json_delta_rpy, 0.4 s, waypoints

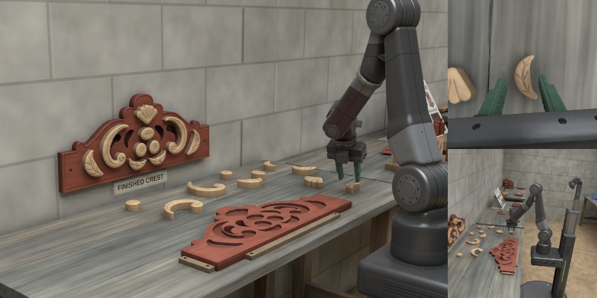R 394 -252 51, 5 -38 -92, -99 -13 0, 44. Base. Camera -462 1423 533, 62 -76 -21, -78 -63 1

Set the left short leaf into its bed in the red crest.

{"arm": {"position": {"x": 0.7, "y": -5.8, "z": -18.0}, "rotation": {"roll": 0.0, "pitch": 0.0, "yaw": 0.8}}}
